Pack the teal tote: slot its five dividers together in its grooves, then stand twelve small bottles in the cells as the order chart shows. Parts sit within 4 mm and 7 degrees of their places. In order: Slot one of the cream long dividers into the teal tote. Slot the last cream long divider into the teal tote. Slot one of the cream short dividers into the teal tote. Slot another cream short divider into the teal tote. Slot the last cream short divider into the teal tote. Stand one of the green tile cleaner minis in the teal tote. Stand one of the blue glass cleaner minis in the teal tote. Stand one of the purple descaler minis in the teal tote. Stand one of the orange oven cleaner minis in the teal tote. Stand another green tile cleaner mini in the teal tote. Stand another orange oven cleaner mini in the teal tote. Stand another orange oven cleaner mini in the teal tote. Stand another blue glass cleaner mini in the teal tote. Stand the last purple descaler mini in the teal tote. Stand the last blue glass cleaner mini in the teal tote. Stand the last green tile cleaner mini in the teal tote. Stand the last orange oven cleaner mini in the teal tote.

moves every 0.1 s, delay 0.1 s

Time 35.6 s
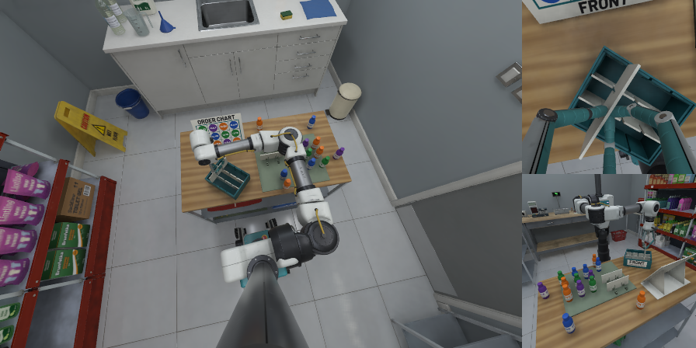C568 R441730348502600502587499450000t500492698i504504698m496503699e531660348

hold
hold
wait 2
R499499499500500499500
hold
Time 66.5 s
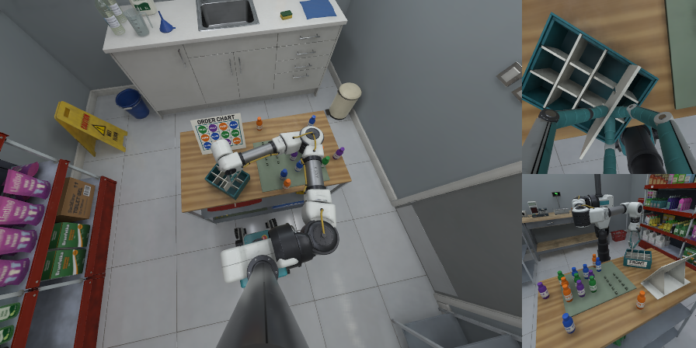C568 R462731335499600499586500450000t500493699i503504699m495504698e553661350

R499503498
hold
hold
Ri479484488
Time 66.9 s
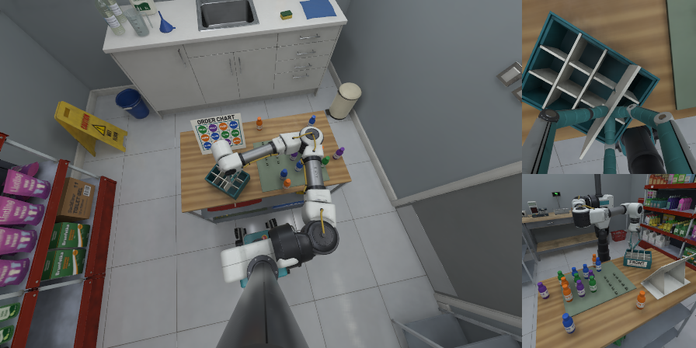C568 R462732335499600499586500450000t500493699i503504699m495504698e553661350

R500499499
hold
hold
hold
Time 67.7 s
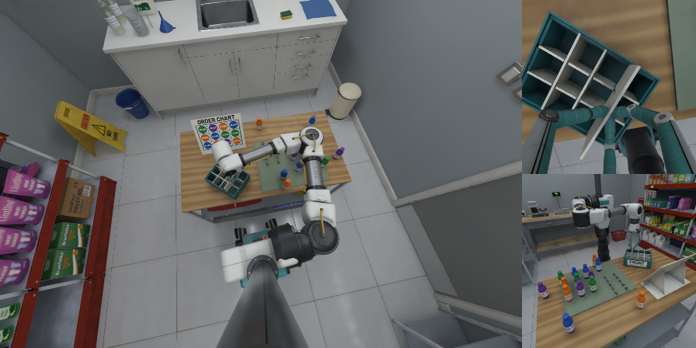C568 R462734335499600499586500450000t500493699i504504699m495504698e553663350

R499527499
R499526499
R499523499
R500519498
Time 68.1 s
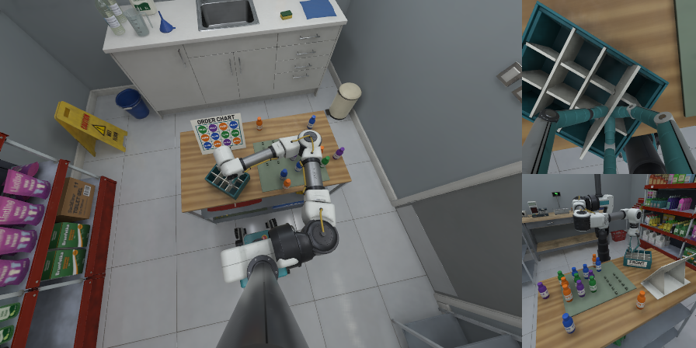C568 R462743335499600500586501450000t500493699i504504699m495504698e553668349

R499515499
R499511499
hold
hold
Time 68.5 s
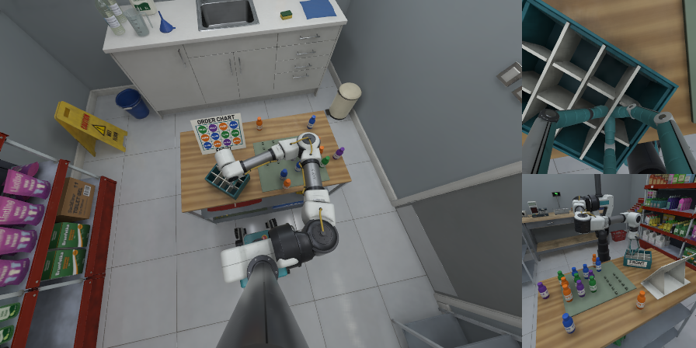C568 R462748335499600500586501450000t500493699i504504699m495504698e553671349

hold
R500501499t500515494i484488492m516490493
Rt500505498i494496497m505497498
Rt500499500i501500500m499500500
Rt500499500i501501500m499500500
R499500499t500498500i502501500m499501500
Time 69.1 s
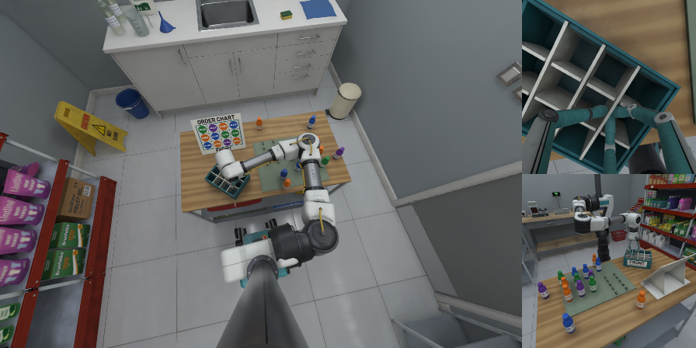C568 R462748335499600501586501450002t500491699i504505699m494505698e553671349

R499498499t500498500i503501500m498501500
R499489499t500495500i508503500m495502500
R499478499t500491500i514505501m490504501
R499469499t500493500i513505501m491504501
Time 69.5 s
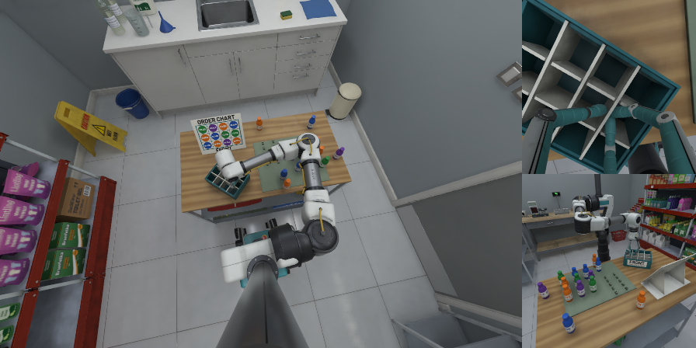C568 R462747335499600501586501450011t500487699i509507699m491507698e553669349

R500467498i506502500m495502501
R500475499t500499500i501500500
R500486498i498499500
hold
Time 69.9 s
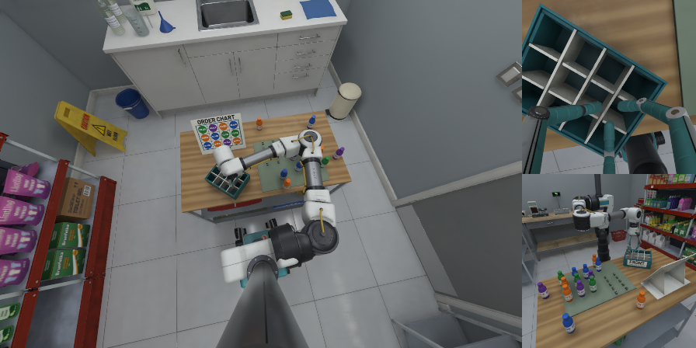C568 R462738335499600501586501449026t500481699i518510699m484510700e553665350

hold
hold
R499499499
hold
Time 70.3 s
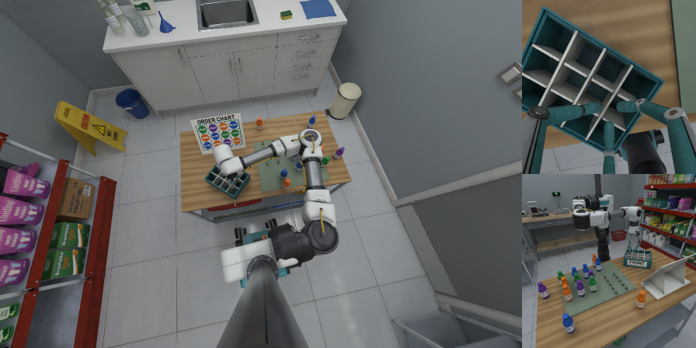C568 R462737335499600501586501450025t500481699i516510700m484510700e553665350

hold
hold
hold
hold
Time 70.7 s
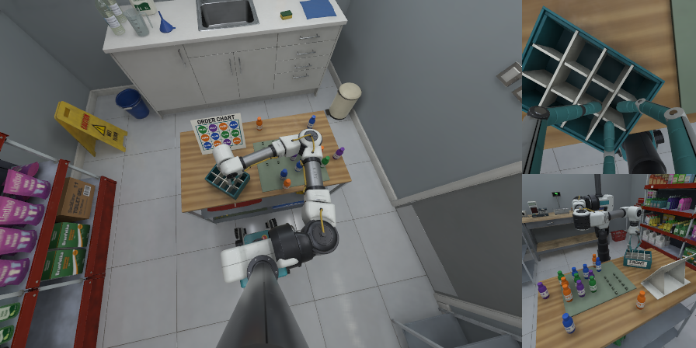C568 R462737335499600501586501450025t500481699i516510700m484510700e553665350

hold
hold
hold
hold
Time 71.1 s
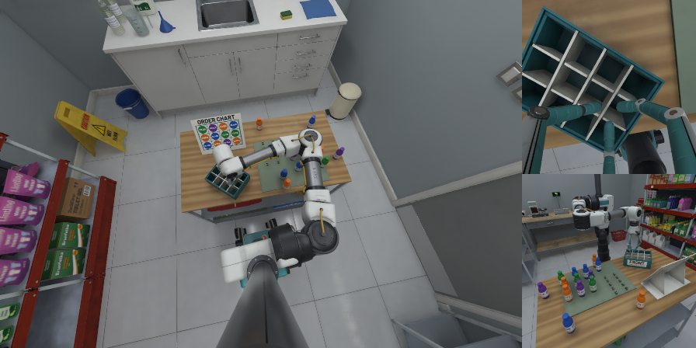C568 R462737335499600501586501450025t500481699i516510700m484510700e553665350

hold
R505493502t500497500i503501500m497501500
R512487507500501500500t500491500i507504500m492504500
R526483517500502500500t500492500i507504500m493504500
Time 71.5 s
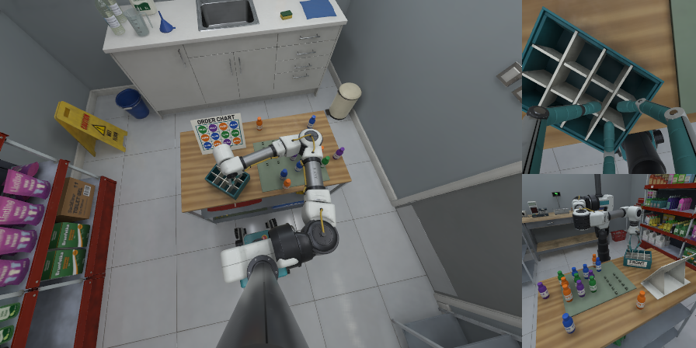C568 R464736336499600501586501449031t500478699i519511700m481511700e555664350

R539483525500503500500e544486496
R550486532500505500500
R556488536500506500500
R559491538500506500500
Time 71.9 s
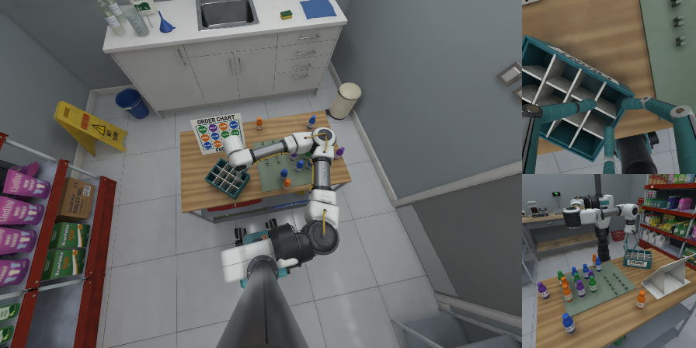C568 R475732344499600501584501446041t500473699i524514700m477514700e565661349

R560493538500506499500
R560494539500506499500
R560495539500507499500
R560495539500507499500e546496478
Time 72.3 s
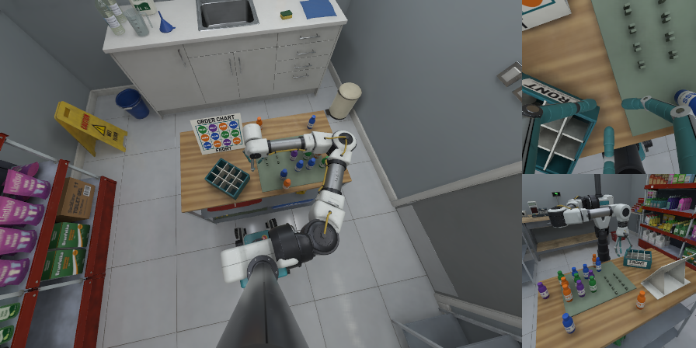C568 R494729357499600500580501441042t500473699i524514700m477514700e583659344

R560496538500507499500e544495477
R560497538500507499500e540496477
R560498538500506499500e536497478
R561498539500506499500e533498478
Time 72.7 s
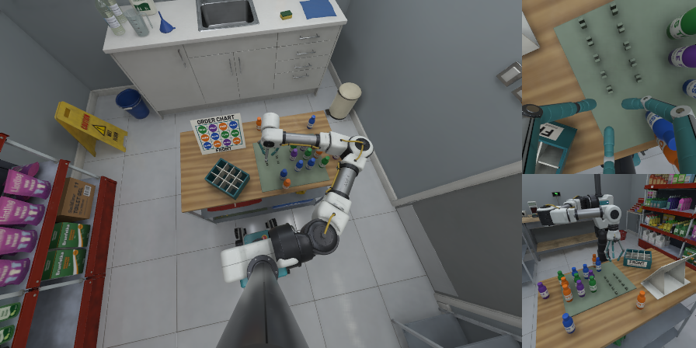C568 R513729370499600500575500434042t500473699i524514700m477514700e598658337

R561498539500506499500e528499480
R560498539501507499500e524499482
R560499539501507499500e520500484
R558499538501506499500e517499486
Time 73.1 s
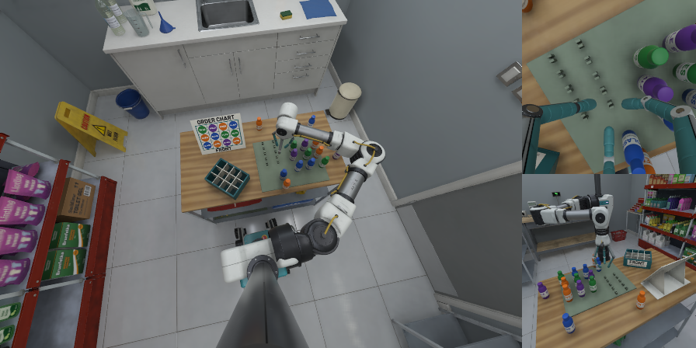C568 R535729385500600500570500428042t500473699i524514700m477514700e608657330

R555499535500505500500
R545503528
R532505520
R518505511501501499500
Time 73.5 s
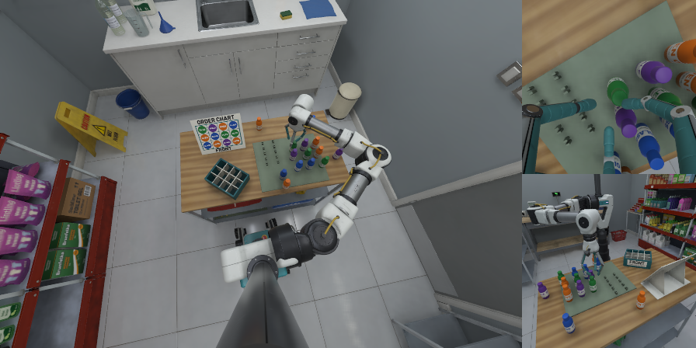C568 R550730396499600499567500426042t500473699i524514700m477514700e612658327

hold
hold
R500499499
hold
hold
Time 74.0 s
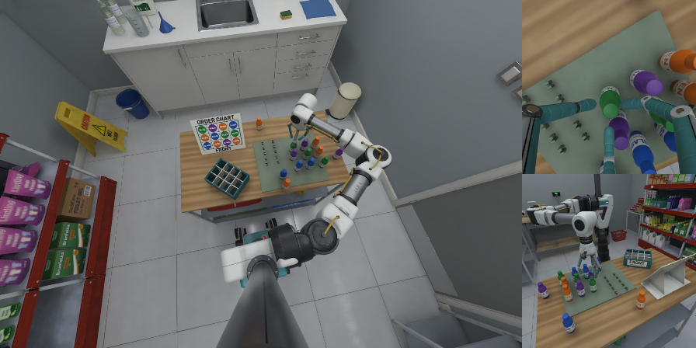C568 R553731397500600500566500425042t500473699i524514700m477514700e612658326

R499508498t500505500i495497500m505497500
R499516497
R499519497t500505500i495497500
R499514498t500505500i495497500m505497500
R499508498t500505500i495497500m505497500
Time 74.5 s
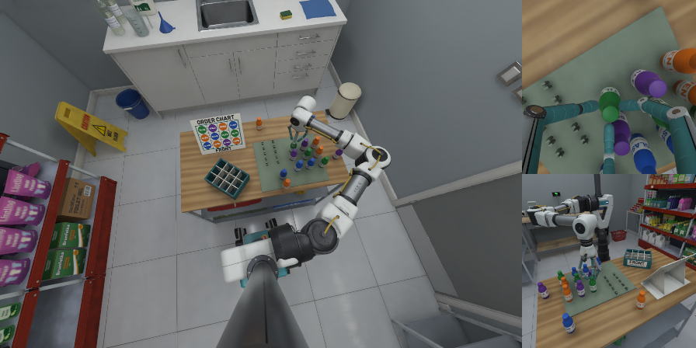C568 R553736397500600500566500425030t500478699i518511700m481511700e612660326

Rt500505500i495497500
Rt500505500i499500500m501500500
Rt500501500
Rt500504498i492496497m508496497
Rt500509496i485491494m515491494
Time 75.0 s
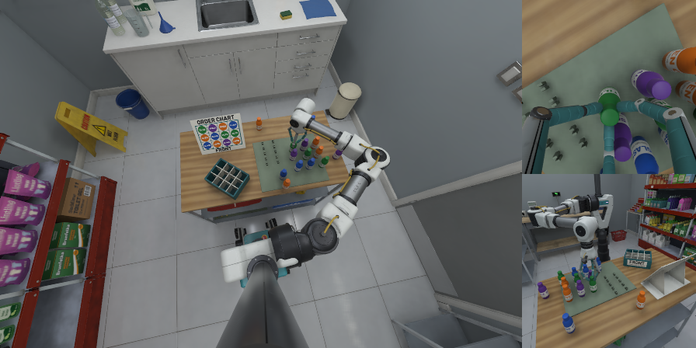C568 R553737397500600500566500425022t500484699i515509700m485509699e612660326

R499498499t500513495i480488492m520488492
R499495499i481489493m519489493
R499487499i481490493
R497477498m518490493
R488463495
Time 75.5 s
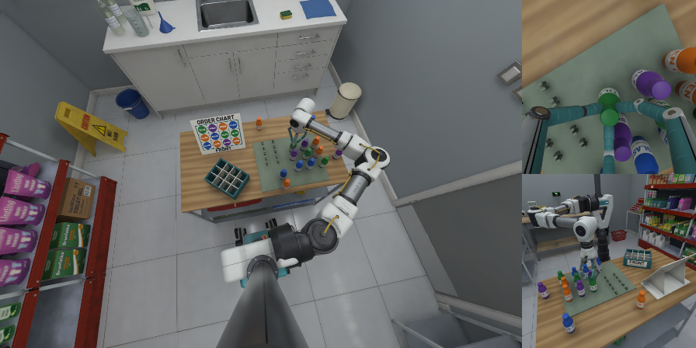C568 R553737397500600500566500425020t500484698i515508699m485508699e612660326

R477454490500499500500e493484507
R461451485500498500500e488482511
R449455480499497500500e482483515
R439463477499496499500e473487521
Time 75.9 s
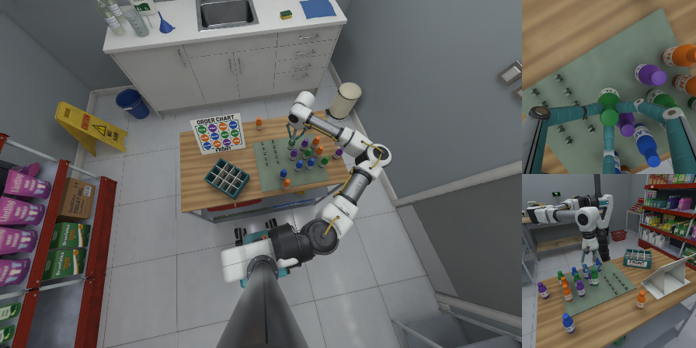C568 R547724395500600500567500426020t500484698i515508699m485508699e610655328

R433470475499496499500e471489521
R430477474500495499500e466490523
R430481473500495500500
R429485473499495500500
